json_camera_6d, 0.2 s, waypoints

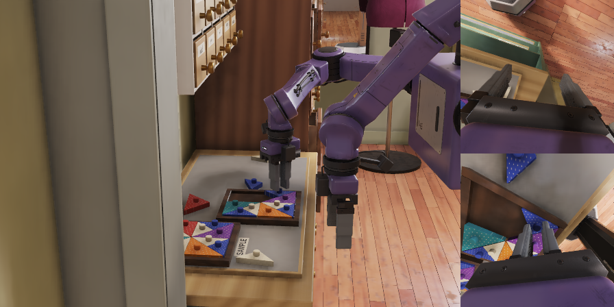R 130 81 1741, 1 95 31, 85 -17 50, 22. L 211 150 1294, 2 95 31, 2 31 -95, 94. Base. Camera 666, -2 -95 -31
{"right": {"position": [0.130, 0.081, 1.741], "rotation": [-0.528, -0.256, 0.810, 0.849, -0.173, 0.499], "gripper": 0.022}, "left": {"position": [0.211, 0.150, 1.294], "rotation": [1.000, -0.020, 0.012, 0.018, 0.306, -0.952], "gripper": 0.094}, "base": [0.000, 0.000, 0.000]}

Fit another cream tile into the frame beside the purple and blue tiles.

{"right": {"position": [0.122, 0.037, 1.840], "rotation": [-0.534, -0.255, 0.806, 0.845, -0.177, 0.504], "gripper": 0.028}, "left": {"position": [0.211, 0.151, 1.294], "rotation": [1.000, -0.020, 0.012, 0.017, 0.306, -0.952], "gripper": 0.094}, "base": [0.000, 0.000, 0.000]}
